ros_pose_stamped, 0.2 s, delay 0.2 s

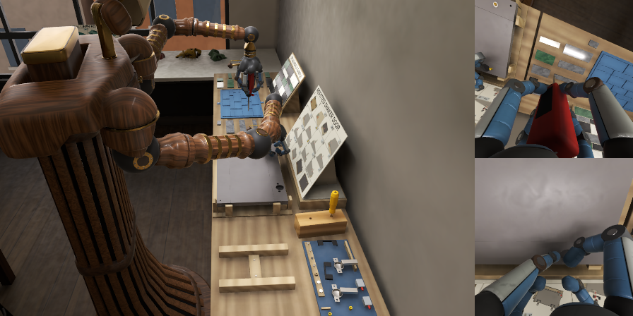R 651 310 79, 0 0 -100, 81 58 0, 9, tips 0 5 176, 34 0 132, 0 34 132, -34 0 132. L 617 643 283, -1 0 -100, -83 56 1, 35, tips 0 29 177, 30 -3 177, 2 -26 176, -26 -2 176. Base. Camera 182 -1121 1097, 17 80 -57, 98 -21 -1
right_pose: {position: {x: 0.6506, y: 0.3100, z: 0.0791}, orientation: {x: 0.456, y: 0.890, z: 0.001, w: 0.002}}
right_gripper: {position: 0.0095}
right_thumb: {thumb_x: 0.0000, thumb_y: 0.0048, thumb_z: 0.1759}
right_index: {index_x: 0.0338, index_y: 0.0001, index_z: 0.1319}
right_middle: {middle_x: -0.0001, middle_y: 0.0339, middle_z: 0.1323}
right_ring: {ring_x: -0.0344, ring_y: 0.0003, ring_z: 0.1322}
left_pose: {position: {x: 0.6168, y: 0.6433, z: 0.2829}, orientation: {x: 0.467, y: -0.884, z: -0.001, w: 0.007}}
left_gripper: {position: 0.0354}
left_thumb: {thumb_x: 0.0000, thumb_y: 0.0289, thumb_z: 0.1769}
left_index: {index_x: 0.0300, index_y: -0.0028, index_z: 0.1770}
left_middle: {middle_x: 0.0018, middle_y: -0.0261, middle_z: 0.1764}
left_ring: {ring_x: -0.0255, ring_y: -0.0023, ring_z: 0.1762}
base: {forward: 0.0000, left: 0.0000, turn_left: 0.000}

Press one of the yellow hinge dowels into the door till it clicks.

right_pose: {position: {x: 0.6522, y: 0.3113, z: 0.0689}, orientation: {x: 0.456, y: 0.890, z: 0.000, w: 0.002}}
right_gripper: {position: 0.0196}
right_thumb: {thumb_x: 0.0000, thumb_y: -0.0055, thumb_z: 0.1810}
right_index: {index_x: 0.0340, index_y: 0.0002, index_z: 0.1318}
right_middle: {middle_x: 0.0000, middle_y: 0.0340, middle_z: 0.1322}
right_ring: {ring_x: -0.0341, ring_y: -0.0004, ring_z: 0.1330}
left_pose: {position: {x: 0.6192, y: 0.6443, z: 0.2822}, orientation: {x: 0.467, y: -0.884, z: -0.001, w: 0.008}}
left_gripper: {position: 0.0206}
left_thumb: {thumb_x: -0.0010, thumb_y: 0.0047, thumb_z: 0.1628}
left_index: {index_x: -0.0050, index_y: -0.0038, index_z: 0.1560}
left_middle: {middle_x: 0.0038, middle_y: 0.0088, middle_z: 0.1525}
left_ring: {ring_x: 0.0085, ring_y: -0.0032, ring_z: 0.1542}
base: {forward: -0.0001, left: 0.0000, turn_left: 0.000}
